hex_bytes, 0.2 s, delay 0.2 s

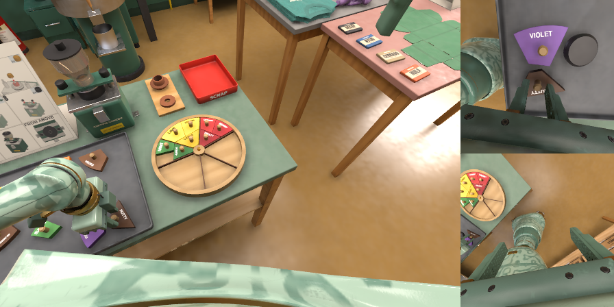R 220 112 224, 0 100 0, 100 0 -7, 110. L -303 555 153, 1 100 0, -28 0 96, 28. Base. Camera 1397, 0 85 53, 100 0 0

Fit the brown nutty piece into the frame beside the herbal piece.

800800800800800800000809808812800800800FFF800800800
